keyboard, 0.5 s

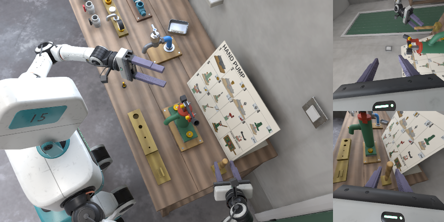R 236 1239 265, -5 64 76, 100 -1 7, 50. L -8 1029 540, 90 -13 -41, 7 98 -16, 75. Base. Camera 1375, 1 93 37, 100 -1 0

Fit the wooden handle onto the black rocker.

R> a1 f22 w10
